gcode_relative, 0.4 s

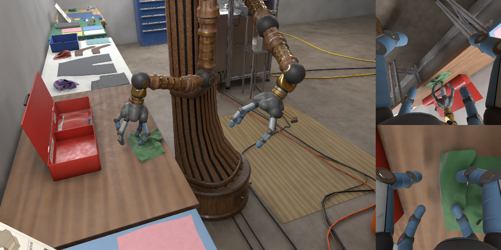R -121 -670 892, -20 -22 -95, 98 2 -21, 94, tips 0 -57 179, 58 1 179, 0 57 178, -58 0 179. L 406 -546 991, -44 -40 -81, 70 -72 -2, 160, tips 0 89 179, 90 0 179, 0 -90 179, -90 0 179. Base. Camera 654 -1505 1599, -42 75 -51, 88 47 -3

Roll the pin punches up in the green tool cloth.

T1 G91 G1 X-6.3 Y-7.8 Z0.2 A0.0 B0.0 C0.0 S96.2
T1 M100 (index) -1.2 -0.8 -0.1
T2 G91 G1 X0.3 Y0.5 Z0.2 A0.0 B0.0 C0.0 S159.5
